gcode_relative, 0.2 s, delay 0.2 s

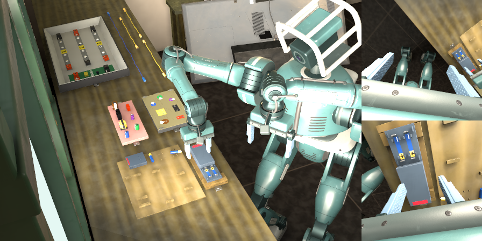R 348 -284 67, -1 1 -100, 82 -58 -1, 67. L 416 19 302, 0 0 -100, 0 -100 0, 110. Base. Camera 1337 416 1241, -60 -47 -64, -57 82 -6

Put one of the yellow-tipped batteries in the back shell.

T1 G91 G1 X16.2 Y-41.3 Z0.0 A-0.4 B0.1 C-0.2 S18.2
